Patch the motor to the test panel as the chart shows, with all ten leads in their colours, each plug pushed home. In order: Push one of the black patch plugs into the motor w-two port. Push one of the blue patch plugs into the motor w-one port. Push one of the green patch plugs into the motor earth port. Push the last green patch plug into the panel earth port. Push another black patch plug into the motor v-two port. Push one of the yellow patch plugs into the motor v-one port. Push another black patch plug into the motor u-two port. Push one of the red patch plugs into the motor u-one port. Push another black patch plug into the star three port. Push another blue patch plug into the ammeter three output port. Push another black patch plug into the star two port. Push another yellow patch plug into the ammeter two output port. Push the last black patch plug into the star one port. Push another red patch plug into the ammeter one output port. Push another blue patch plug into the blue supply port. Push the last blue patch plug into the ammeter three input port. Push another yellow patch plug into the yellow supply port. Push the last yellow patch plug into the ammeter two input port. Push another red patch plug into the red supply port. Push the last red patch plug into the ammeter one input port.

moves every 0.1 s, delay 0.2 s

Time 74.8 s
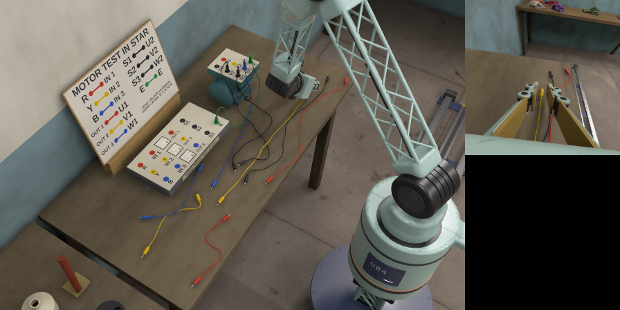C552 R580856626542564564584500446024e563686551

R500501500
R501507500500501500500
R501513500500502500500
R500515500
R500512500
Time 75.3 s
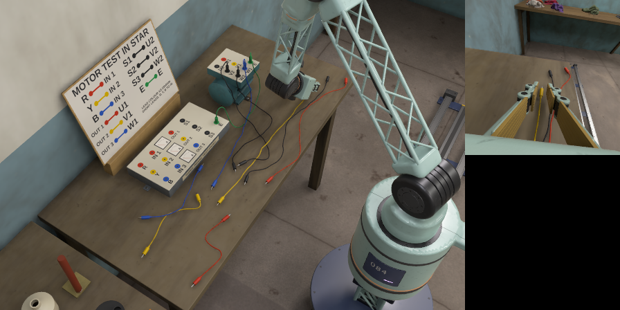C552 R580858626542564564583500445024e561689553

R500509500
R500505500500500500476
hold
hold
hold
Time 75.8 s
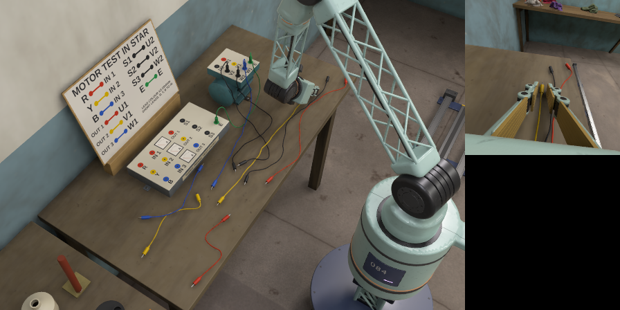C552 R580862626543564564583500444023e559692555

hold
hold
hold
hold
R500500500
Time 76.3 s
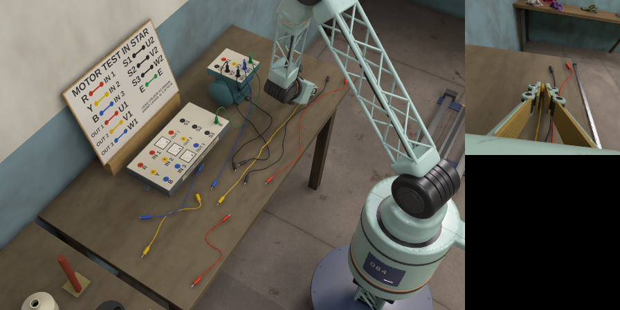C552 R580862626543564564583500444010e559692555

R500494500
R499487500
R493474500498500502500
R487464500495500503500
R481457499491499505500
